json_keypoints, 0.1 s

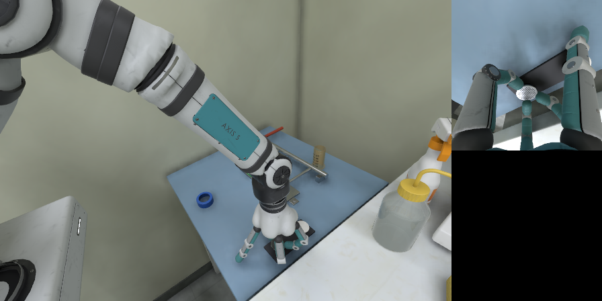R 567 -59 15, -1 -8 -100, 10 -99 7, 32, tips 0 -23 132, 102 -33 139, 14 19 132, -14 20 132, -102 -33 139. Base. Camera 385 -306 538, 30 78 -56, 87 -46 -17
{"arm": {"points": [568.3, -50.2, 134.7, 564.4, -33.7, 13.1, 569.4, -84.9, 17.0], "thumb": [0.0, -22.9, 132.1], "index": [101.6, -33.3, 138.7], "middle": [14.2, 19.3, 132.0], "ring": [-14.2, 20.0, 132.2], "little": [-101.6, -33.3, 138.6]}, "base": [0.0, 0.0, 0.000]}

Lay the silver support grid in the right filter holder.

{"arm": {"points": [568.4, -50.3, 134.0, 565.1, -41.1, 12.9, 568.7, -77.6, 15.7], "thumb": [0.0, -20.0, 130.8], "index": [103.4, -33.8, 136.9], "middle": [12.2, 17.0, 131.0], "ring": [-13.2, 18.3, 130.7], "little": [-103.5, -33.8, 136.8]}}
